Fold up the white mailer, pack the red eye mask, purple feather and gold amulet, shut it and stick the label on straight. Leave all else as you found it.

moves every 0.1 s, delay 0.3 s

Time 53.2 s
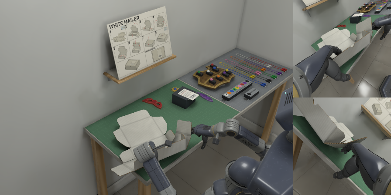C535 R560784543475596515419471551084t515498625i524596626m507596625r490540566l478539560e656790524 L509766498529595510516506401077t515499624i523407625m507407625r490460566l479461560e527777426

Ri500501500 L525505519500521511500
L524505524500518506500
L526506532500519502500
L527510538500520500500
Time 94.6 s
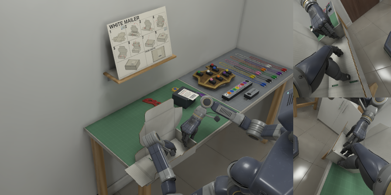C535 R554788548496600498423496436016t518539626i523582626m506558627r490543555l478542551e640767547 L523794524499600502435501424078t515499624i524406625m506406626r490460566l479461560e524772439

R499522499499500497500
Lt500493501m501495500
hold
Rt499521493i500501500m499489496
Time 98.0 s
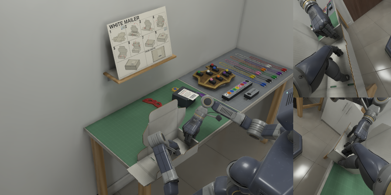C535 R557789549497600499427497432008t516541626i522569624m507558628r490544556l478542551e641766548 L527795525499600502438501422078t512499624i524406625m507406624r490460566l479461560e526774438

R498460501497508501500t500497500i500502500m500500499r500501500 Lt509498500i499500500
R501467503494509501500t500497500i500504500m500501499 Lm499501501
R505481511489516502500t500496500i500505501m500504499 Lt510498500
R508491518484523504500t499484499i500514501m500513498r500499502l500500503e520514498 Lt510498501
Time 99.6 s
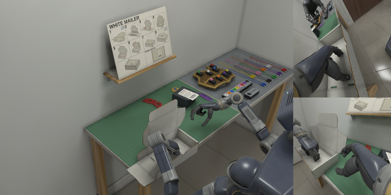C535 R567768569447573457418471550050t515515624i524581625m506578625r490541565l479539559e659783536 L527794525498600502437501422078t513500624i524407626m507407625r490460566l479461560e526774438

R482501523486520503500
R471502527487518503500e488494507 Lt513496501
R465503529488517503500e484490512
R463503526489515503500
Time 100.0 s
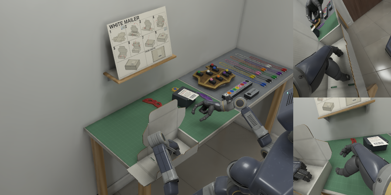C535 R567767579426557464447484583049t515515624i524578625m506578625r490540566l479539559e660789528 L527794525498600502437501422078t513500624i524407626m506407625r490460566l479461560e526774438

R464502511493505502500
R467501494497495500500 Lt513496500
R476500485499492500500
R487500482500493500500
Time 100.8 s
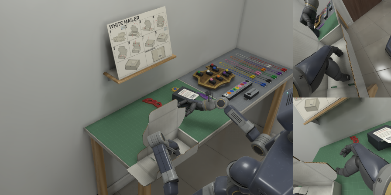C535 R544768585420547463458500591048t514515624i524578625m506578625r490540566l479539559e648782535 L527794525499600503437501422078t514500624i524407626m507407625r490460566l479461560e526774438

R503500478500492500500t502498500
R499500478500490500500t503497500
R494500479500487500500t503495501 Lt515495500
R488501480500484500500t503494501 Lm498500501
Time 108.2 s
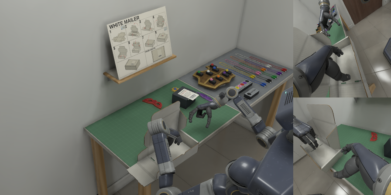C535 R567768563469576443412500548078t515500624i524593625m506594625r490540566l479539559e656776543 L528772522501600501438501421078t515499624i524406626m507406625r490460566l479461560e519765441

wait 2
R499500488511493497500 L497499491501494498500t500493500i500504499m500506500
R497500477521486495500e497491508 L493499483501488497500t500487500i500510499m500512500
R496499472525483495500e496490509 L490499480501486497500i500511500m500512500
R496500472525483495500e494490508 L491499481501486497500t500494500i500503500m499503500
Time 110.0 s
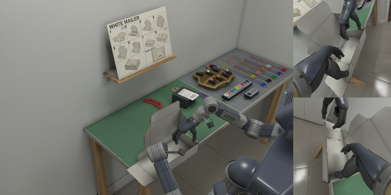C535 R545778538499600500401499486078t515500624i524593625m506594625r490540566l479539559e638766546 L517774501512598513497513401051t515486625i524420625m506420625r490459566l479461560e531781420

R501519500 L497509491504486497500
R501516500500500500500 L497508492504487498500
R502517500 L498505496502492499500
L499502500
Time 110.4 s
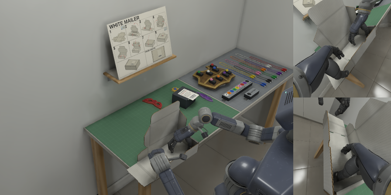C535 R541794539498600500401498486078t515500624i524593625m506594625r490540566l479539559e640772543 L514777497513597521520518404051t515486625i524420625m506420625r490459566l479461560e541787417

Rt500503501
Rm500502501
Rt500504501
Rt500505501i500501500
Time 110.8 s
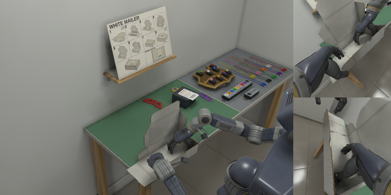C535 R541795539499600501401499486080t515498624i524593625m506592624r490540566l479539559e639771542 L513779495512596526533521408051t515486625i524420625m506420625r490459566l479461560e548791416

Rm500503502
L500499502
Rt500506501
Rm500504502
hold
Rt500507500m500504501
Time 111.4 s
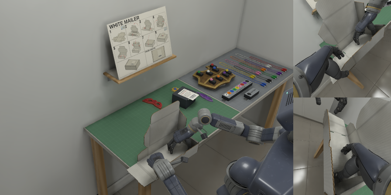C535 R541794539498600501401499486080t515498624i524594625m506592625r490540566l479539559e639771542 L513779495512596526532521408051t515486625i524420625m506420625r490459566l479461560e548791416

L498506505
Rm500504501 L493516512e501501500
Rt500507501m500504501 L488516518
L485508521
L488502524
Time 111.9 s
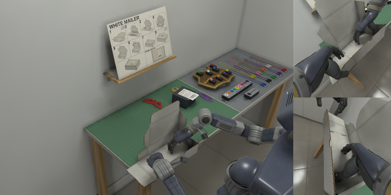C535 R541794539498600501401498486080t515499624i524594625m506593625r490540566l479539559e639772542 L513781497512596526532521408052t515486625i524420625m506420625r490459566l479461560e548791417

Rt499508501 L493500526
L501499526t500499500
L509498525
Rt499509502 L515497523499499500500t501498500
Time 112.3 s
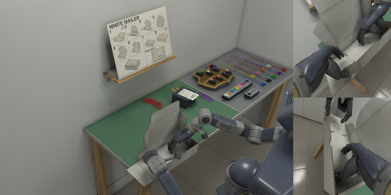C535 R541794539498600501401498486080t515499624i524594625m506593625r490540566l479539559e639772542 L507784506512596526532521408053t515488625i524419625m506420625r490459566l479461560e543789419

Rm500505501 L520497520495499500500
L523499517488500500500t502498500
L522502513480500500500t503498500
Rt500505500i500498500m500500501 L520503508478499500500
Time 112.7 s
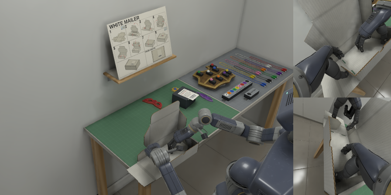C535 R541794539498600501401498486079t515499624i524594625m506593625r490540566l479539559e639772542 L512783516512596524533519407053t513488624i524419625m506420625r490459566l479461560e539787424

Rt500510501i500495501m500496500r500500498l500500498 L517502502483499501500e481480519
Rt500516501i499492501m500493500r500500497 L506501499495500500500t503500500
Rt500516501r500500497l501500497 L490499498511500499500
Rt500514501i500496500m500495500r500500497 L478498496520500499500t502502500
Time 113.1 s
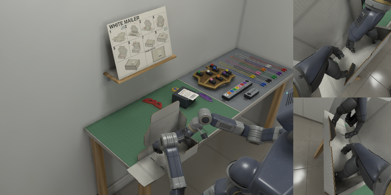C535 R541794539498600501401499486079t515499624i524592625m507592625r490540566l479539559e639772542 L521784520511599497533493406050t514485624i524419625m506420625r490459566l479461560e530779434

Rt500512501i500497500m500497500r500500497l501501498 L474498493520501500500t501502500
Rt500510501i500498500m500498500r500500497l500500498 L471498489516500500500t500502500
Rt500508501i500499500m500500501r500500497l500500498 L469499483510500500500t498501500
Rt500506501i500501500r500501498l500501498 L467499481506502501500
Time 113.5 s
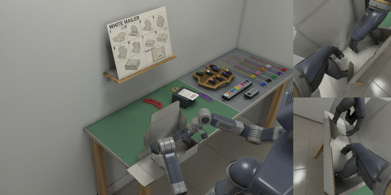C535 R541794539499600500401499486077t515499624i524590626m507590625r490540562l479539556e639771542 L516784519512598513533508406051t517485624i524419625m506420625r490459566l479461560e532782430

Rt500505501m500501501l500501499 L465500483503505503500
Rt500504500r499501501l500500501 L463501486503507504500
Ri500502500m500502500r500500502l500499502 L462502489504509505500
Rt500503500r500500503l500499503 L464501498503508505500e482485499
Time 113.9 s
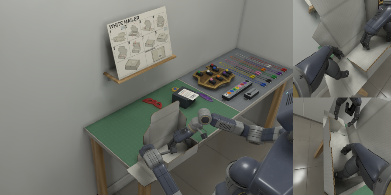C535 R541794539499600500401499486077t515499625i524590626m507590625r490540559l479540553e639771542 L502783512512596527530522407052t515487624i524419625m506420625r490459566l479461560e537785423

L466500512502505503500e478481507
Rt500504501r500500502 L476500516501503502500
Rr500500502l501500501 L490500509
Rt500503501l501500501
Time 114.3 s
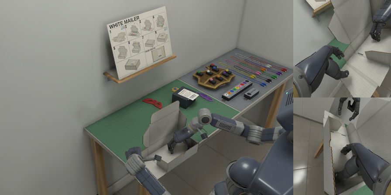C535 R541794539498600500401499486078t515498624i524591626m507591625r490541562l478540556e639772542 L485783510509595530518528406052t515487624i524419625m506420625r490459566l479461560e531780421

hold
Rl500500501 L500500501
Rr500500501
hold
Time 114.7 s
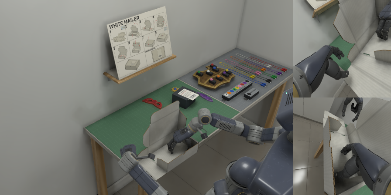C535 R541794539499600500401499486077t515498624i524591626m506591625r490541564l479539557e639772542 L481783513509595531515529406052t515487624i524419625m506420625r490459566l479461560e526776424

L502504505t500492500i500509500m500509500
L503509512t500488500i500512500m500512500
L508511512t500488500i500512500m500512500
L515509505t500490500i500512500m500512500
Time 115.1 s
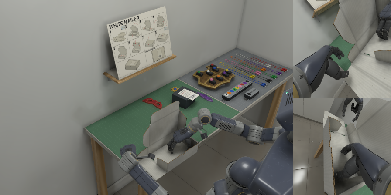C535 R541794539499600500401499486078t515498624i524590626m506591625r490541564l479539558e639771542 L480783514509595531516529406051t515486624i524420625m506420625r490459566l479461560e526776424

L521506498499499500500t500491500i500505500m500505500
L523504492499497500500t500497500i499500500m500505500
L525502493498496499500t500497500i500498500
L526501498497494499500t500494498i499505499m500504498r500500499l500500499
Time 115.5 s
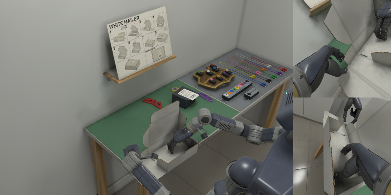C535 R541794539499600500401499486078t515498624i524590626m506591625r490541565l479539558e639771542 L485787517509595531516529406021t515472625i524436626m506436626r490459566l479461560e528779426

L526500506496491499500t501483494i499512497m500509496r500500497l500500497
L525498512496489499500t503476490i498515495m499512494l501500497
L523496516498486501500t502483493i499511497m499508497r500500497l501499497
L521496519500481504500t499513505i502494503m500492504r500500502l500500502e512508508
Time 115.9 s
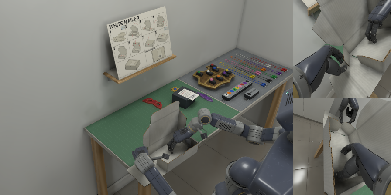C535 R541794539499600500401499486078t515498624i524590626m506591625r490541565l479539558e639772542 L496788514507596528524526406011t515465623i523438625m506441624r490459565l479461559e536785423

L517497520506482508500i502492503r500500502l500500502
L512498520513488513500i501491503l500501502
L508499518515493514500r500500502l500500502
L504499515512495512500t500504501i501496501l500500501
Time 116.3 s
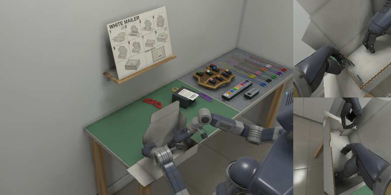C535 R541794539499600500401499486078t515498624i524590626m506591625r490541565l479539558e639771542 L505787521496596528545526415001t516459622i523444624m506443624r490460564l479461558e541788426

L501500511508497508500t500501500
Li500500499
Li499503499m501498500
L499501501
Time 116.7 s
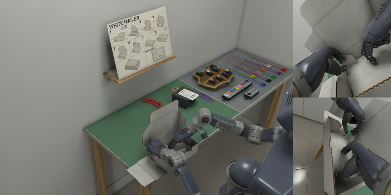C535 R541794539499600500401499486078t515498624i524591626m506591625r490541565l479539558e639771542 L507785529476586544547550427014t515468625i524436627m506440625r490460566l479461560e555795425

hold
L500496498498501498500
R503516501 L502487494494502496500m500497501
R503515501 L503479488490504495500
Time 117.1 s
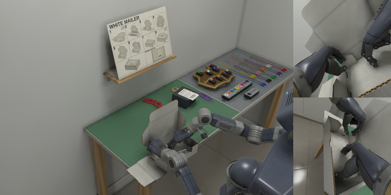C535 R541794539499600500401499486078t515498624i524591626m506591625r490541565l479539558e639771542 L507785529474585546546552429013t515468624i524439626m506441624r490460566l479461559e557795425

R503514500 L505476482486507495500m500500501
R503513500 L501480475487510496500m500501500
L494485469492514497500e476485486
R503512500 L485491465498517499500
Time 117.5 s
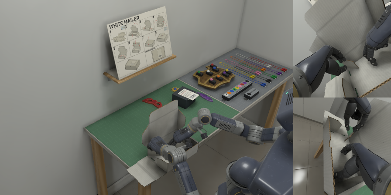C535 R541794539499600500401499486078t516499624i524591626m507591625r490541565l479539558e639771542 L509779525481591537546541421014t515468624i523439626m507438625r490460566l479461559e549792427

R503511500 L475497464504518502500
R503510500 L466503475508511503500
L461508494509499503500
R503509501t500503500 L458512510509489504500
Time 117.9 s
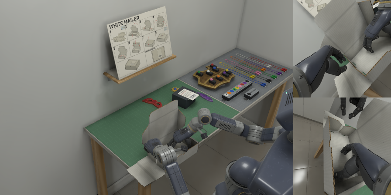C535 R541794539499600500401499486078t515499624i524591626m507591625r490541565l479539558e639771542 L504773511490594532527533410013t515468624i523439626m507439625r490460566l479461559e539787422

R503508501 L456515519509482504500
R503507500 L462518522507482503500
R503506500r500500499 L471522520505487502500
L481524515504492502500
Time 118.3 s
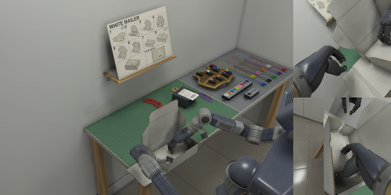C535 R541794539499600500401499486078t515499624i524591626m507592625r490541565l479539558e639771542 L486777510484588544529547417013t515468624i523439626m507439625r490460566l479461559e542788419

R502505500 L489525511
R502504500 L496523506
R502503500r500500501 L501520502
L504514497
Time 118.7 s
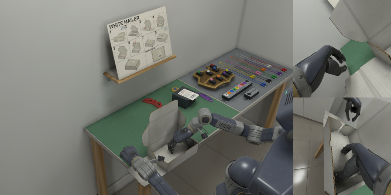C535 R541794539499600500401499486078t515500624i524592626m507592625r490541564l479539558e639772542 L474787518474585546542553426013t515468624i523439626m507439625r490460566l479461559e544790423

L507506493
L510502491e509504494
L510501490
R502505500 L508501492t500505502
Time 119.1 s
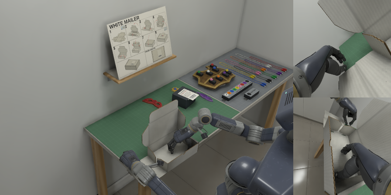C535 R541794539499600500401499486078t515500624i524592626m507592625r490541565l479539558e639772542 L474794518474584547541554426010t515464623i523439626m507439625r490460566l479461559e547791423

R502508500 Lt500506502
R502511500 L502501499t500507502
R502515501 Lt500508502
R502516501 Lt500509502
